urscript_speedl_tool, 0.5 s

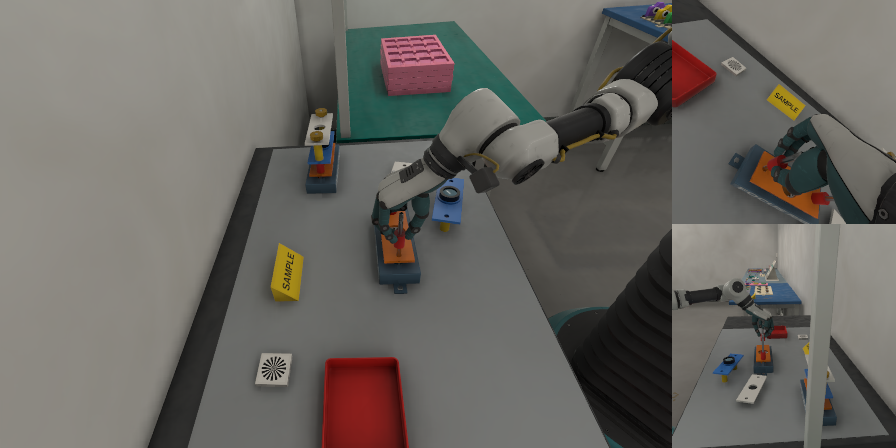R 81 435 446, 0 100 0, -100 0 1, 12, tips 16 32 124, 23 58 125, 6 60 125, -9 40 59, -21 39 54. Base. Camera 538, -5 67 74, 100 7 0

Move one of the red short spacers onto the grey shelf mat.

speedl(in_tool([0.001, -0.001, -0.151, 0.00, 0.00, 0.00]), a=5)
rq_move(255)
set_thumb([0.000, 0.000, 0.000])
set_index([0.000, 0.000, 0.000])
set_middle([0.000, 0.000, 0.000])
set_ring([-0.002, 0.003, -0.005])
set_little([0.000, 0.002, -0.002])
set_base([0.000, 0.000, 0.000])
